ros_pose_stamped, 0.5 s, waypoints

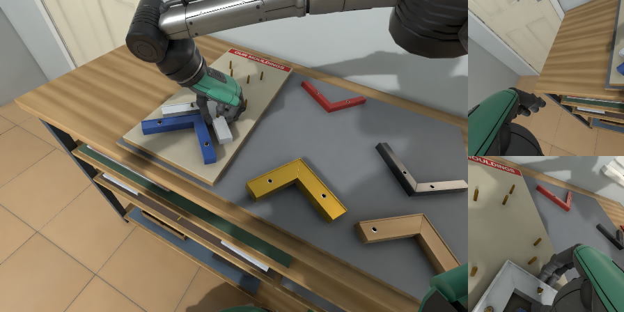R 546 -122 846, 4 0 -100, 1 -100 0, 25, tips 15 26 124, 24 66 126, 6 66 125, -11 43 56, -22 42 51. L 425 233 1020, 0 0 -100, -100 0 0, 96, tips 15 12 123, 21 -106 124, 4 -106 125, -12 -107 122, -28 -104 102. Base. Head -17 37. Camera 193 -26 1173, 58 -23 -78, -28 -96 8
right_pose: {position: {x: 0.5462, y: -0.1222, z: 0.8459}, orientation: {x: -1.000, y: -0.005, z: -0.018, w: 0.000}}
right_gripper: {position: 0.0254}
right_thumb: {thumb_x: 0.0150, thumb_y: 0.0260, thumb_z: 0.1245}
right_index: {index_x: 0.0238, index_y: 0.0662, index_z: 0.1259}
right_middle: {middle_x: 0.0065, middle_y: 0.0665, middle_z: 0.1254}
right_ring: {ring_x: -0.0105, ring_y: 0.0432, ring_z: 0.0558}
right_little: {little_x: -0.0219, little_y: 0.0416, little_z: 0.0508}
left_pose: {position: {x: 0.4249, y: 0.2332, z: 1.0204}, orientation: {x: 0.707, y: -0.707, z: 0.000, w: 0.001}}
left_gripper: {position: 0.0960}
left_thumb: {thumb_x: 0.0151, thumb_y: 0.0120, thumb_z: 0.1231}
left_index: {index_x: 0.0211, index_y: -0.1057, index_z: 0.1242}
left_middle: {middle_x: 0.0040, middle_y: -0.1062, middle_z: 0.1253}
left_ring: {ring_x: -0.0125, ring_y: -0.1069, ring_z: 0.1215}
left_little: {little_x: -0.0281, little_y: -0.1044, little_z: 0.1022}
base: {forward: 0.0000, left: 0.0000, turn_left: 0.000}
head: {pan: -0.299, tilt: 0.650}

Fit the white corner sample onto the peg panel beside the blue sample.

right_pose: {position: {x: 0.5466, y: -0.1227, z: 0.8564}, orientation: {x: -1.000, y: -0.006, z: -0.018, w: 0.000}}
right_gripper: {position: 0.0334}
right_thumb: {thumb_x: 0.0150, thumb_y: 0.0204, thumb_z: 0.1243}
right_index: {index_x: 0.0238, index_y: 0.0700, index_z: 0.1259}
right_middle: {middle_x: 0.0065, middle_y: 0.0700, middle_z: 0.1255}
right_ring: {ring_x: -0.0108, ring_y: 0.0435, ring_z: 0.0556}
right_little: {little_x: -0.0215, little_y: 0.0416, little_z: 0.0508}
left_pose: {position: {x: 0.4250, y: 0.2333, z: 1.0203}, orientation: {x: 0.707, y: -0.707, z: 0.000, w: 0.001}}
head: {pan: -0.298, tilt: 0.650}
